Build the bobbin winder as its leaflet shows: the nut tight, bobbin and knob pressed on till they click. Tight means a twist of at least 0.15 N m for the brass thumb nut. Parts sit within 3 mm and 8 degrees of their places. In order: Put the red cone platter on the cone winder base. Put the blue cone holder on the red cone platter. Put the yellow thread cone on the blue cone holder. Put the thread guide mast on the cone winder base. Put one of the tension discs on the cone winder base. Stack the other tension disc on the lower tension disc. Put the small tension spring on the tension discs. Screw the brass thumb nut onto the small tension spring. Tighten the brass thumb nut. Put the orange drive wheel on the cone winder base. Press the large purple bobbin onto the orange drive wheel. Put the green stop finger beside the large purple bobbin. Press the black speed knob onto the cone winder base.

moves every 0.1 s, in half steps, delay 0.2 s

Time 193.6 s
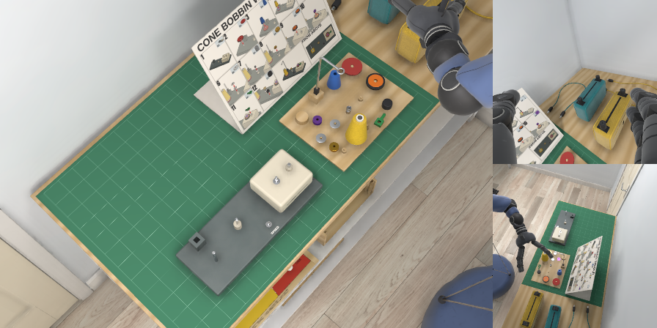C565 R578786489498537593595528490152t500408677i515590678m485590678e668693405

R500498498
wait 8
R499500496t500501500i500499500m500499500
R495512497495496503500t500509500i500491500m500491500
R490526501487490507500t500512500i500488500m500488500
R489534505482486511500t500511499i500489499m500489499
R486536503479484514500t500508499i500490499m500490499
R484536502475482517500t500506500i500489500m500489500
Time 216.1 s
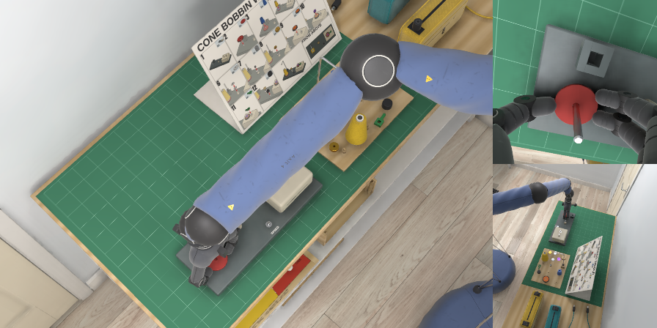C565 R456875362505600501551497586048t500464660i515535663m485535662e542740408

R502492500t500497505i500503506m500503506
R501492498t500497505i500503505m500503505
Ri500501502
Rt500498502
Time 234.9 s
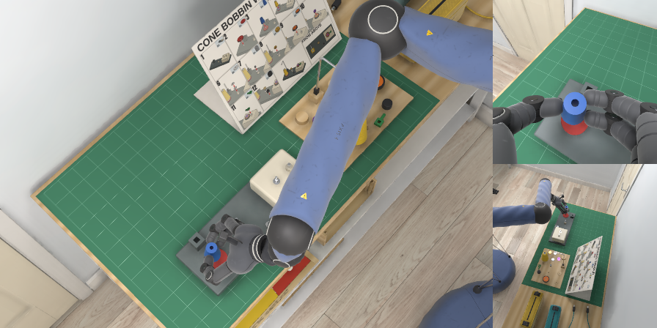C565 R455855363434571523532499595024t500475658i515519659m485523660e548751437

R498496499
R498496500
R502498500
R504502499
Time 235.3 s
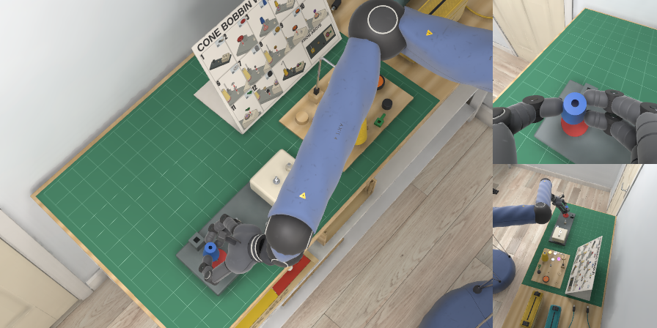C565 R454854363434571523532499595024t500475658i515519659m485523660e548751437

R503504497
Rm500493498
hold
R501502498
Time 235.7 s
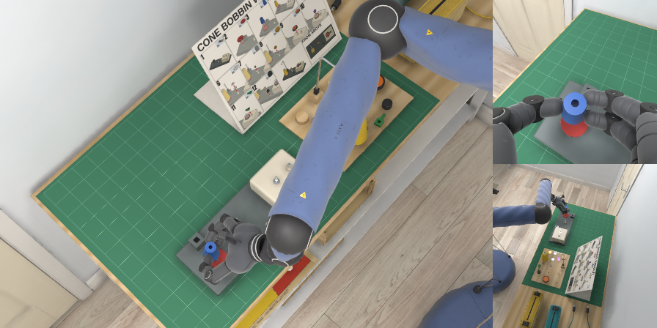C565 R454854363433571523532499595024t500475658i515519659m485523660e548751437

R502500500
hold
R500498502
R501498504
R502498501
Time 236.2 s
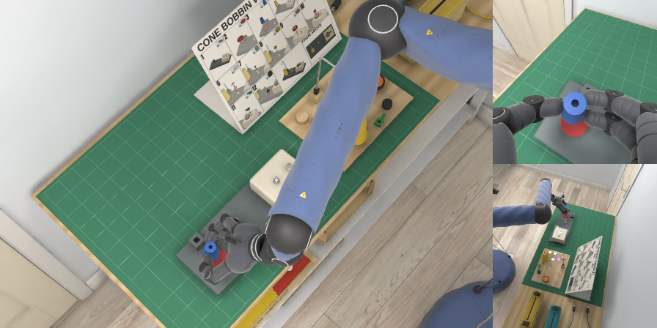C565 R454854363434571522532499595024t500475658i515519659m485523661e548751437

R504496499
R504496499
R501500498
R501502498
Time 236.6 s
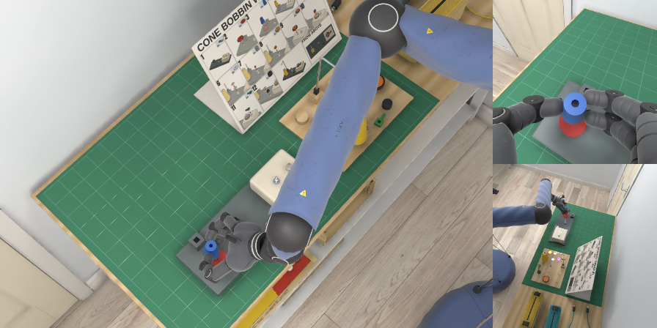C565 R455854364434571523532499595024t500475658i515519659m485523661e549751438

R501504498
R501504496
R503504495
hold
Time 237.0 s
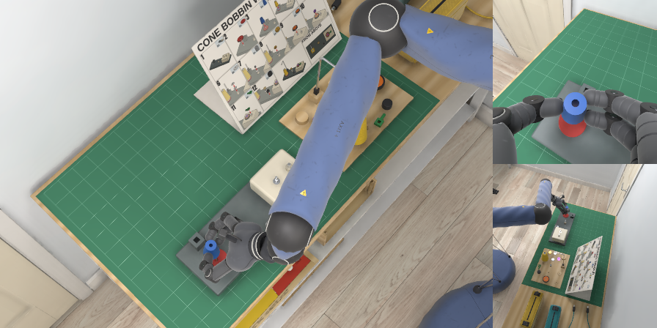C565 R455854364433571523532499595024t500475658i515519659m485523661e549751438

R503500497
R504500499
R506498499
R507498496
Rm500492496
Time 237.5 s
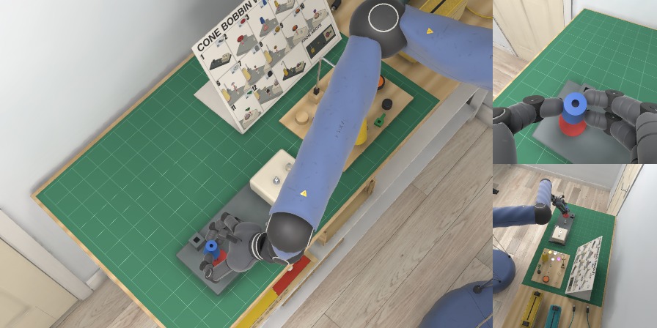C565 R455854364433571523532499595024t500475658i515519659m485523661e549751438

R503496497
hold
R501498498
R501502496
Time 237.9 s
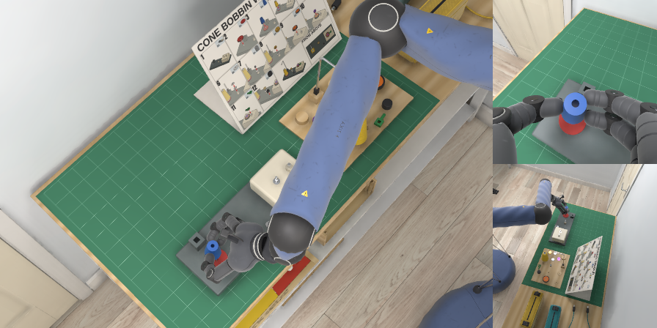C565 R456854364433571523532499595024t500475658i515519659m485523661e549751438

R503504497
R503504497
R501504496
hold
R501494496
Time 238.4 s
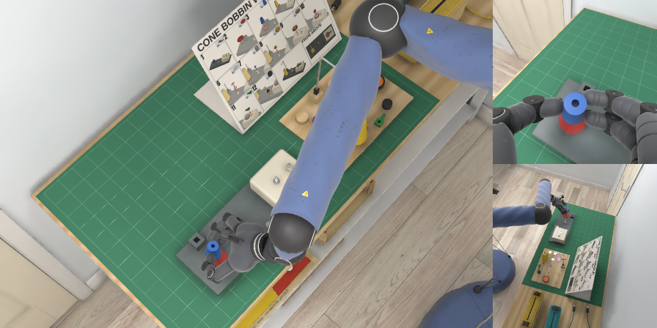C565 R456855364434571523532499595024t500475658i515519659m485523661e549751438

hold
R501500498500500500500
R501504498
R501504498
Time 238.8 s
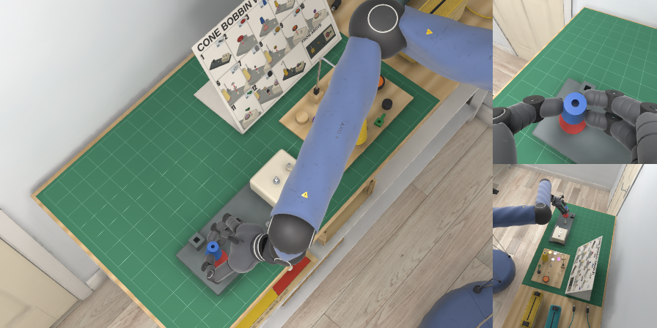C565 R456855363434571523532499595024t500475658i515519660m485523660e548751438

R501504498
R501504498
R501504498501500498500
R501502498
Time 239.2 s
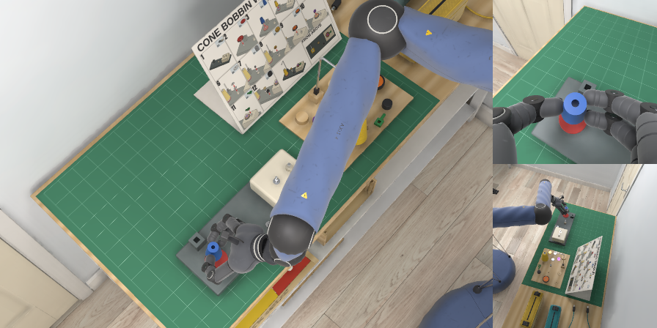C565 R456856363434571523532499595024t500475658i515519660m485523660e548752438

R501502496500500500500
R501504498
R501504498
R501504498
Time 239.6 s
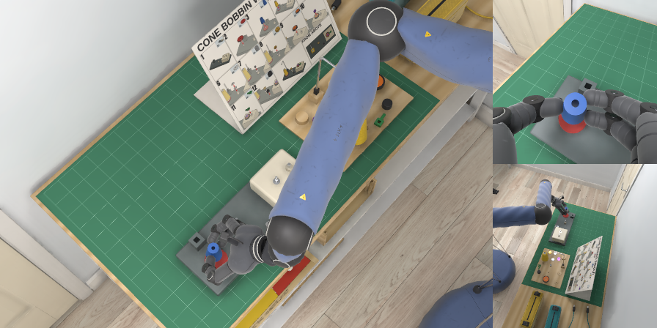C565 R456858363434572523532499595024t500475658i515519660m485523660e548753437

R501502498
R503504497
R503504497
R501504498502500500500
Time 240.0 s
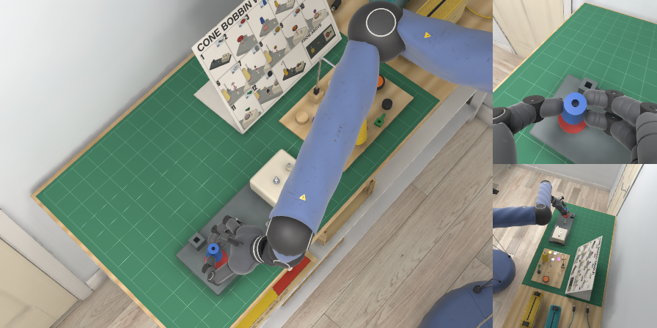C565 R456859364434572523532499595024t500475658i515519660m485523660e548754437

hold
hold
R501500498500500498500
R501502498
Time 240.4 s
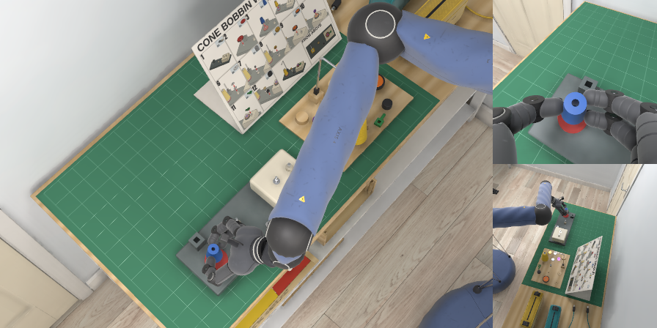C565 R456860364434572523532498595024t500475658i515519660m485523660e548754437

R501502498
R503500497500500500500
R503500497500500498500
R501502498
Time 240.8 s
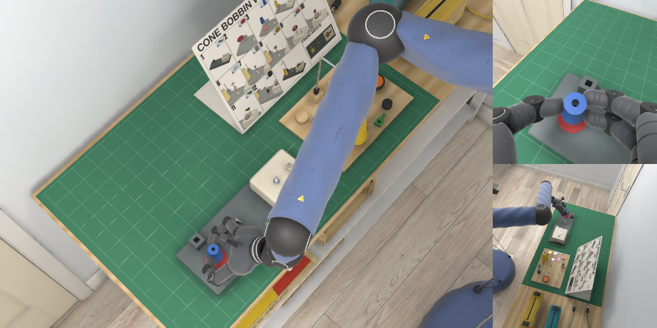C565 R456861364435573523532498595024t500475658i515519660m485523660e548754437

hold
R503500497
R503500497
R501502498
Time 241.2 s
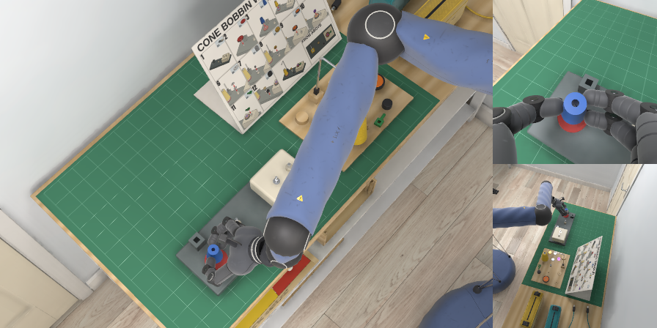C565 R456861364436573523532498595024t500475658i515519660m485523660e548755437

R501502498
R501502498
R501502498
R503502497500500498500
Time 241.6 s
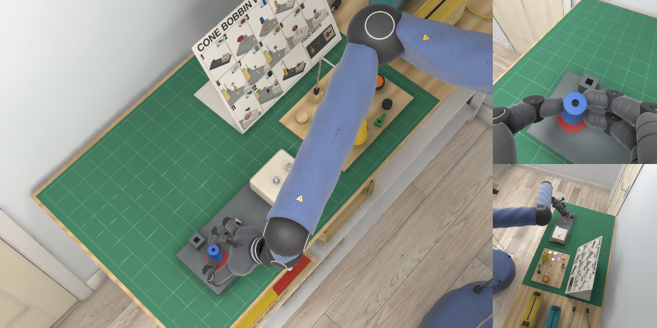C565 R456862364436573523531498595024t500475658i515519660m485523660e548755437

R503502497
R501502498
hold
R503500497
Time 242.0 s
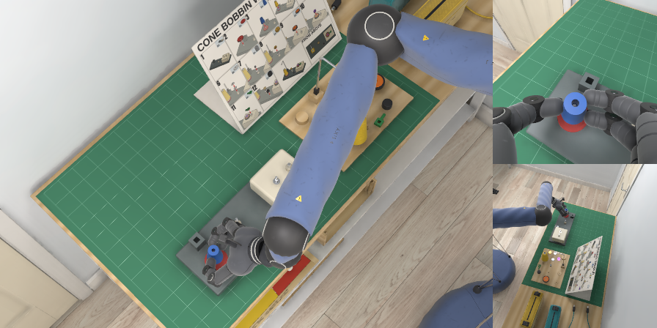C565 R456863364437574522531498595024t500475658i515519660m485523660e548756437

R503502497
R501504498
R501502498
R501500498
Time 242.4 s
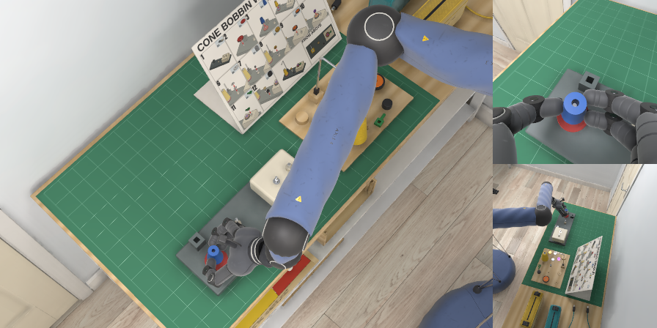C565 R456864364437574522531498595024t500475659i515519660m485523660e548756437

R501500498501500498500
R501502498
R501502498
R503504497
